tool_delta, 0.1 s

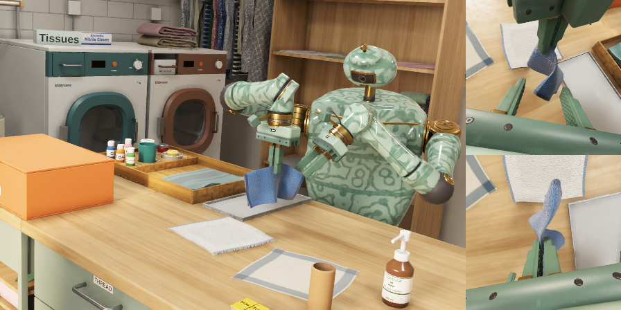R 141 378 1520, 0 100 -1, -74 0 67, 5. L 220 380 1545, -69 70 -16, -21 1 98, 55. Base. Camera 545, 2 22 97, 100 -8 0

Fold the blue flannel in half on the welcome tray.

R500500500500500500500 L498502518500501500500 B500500500
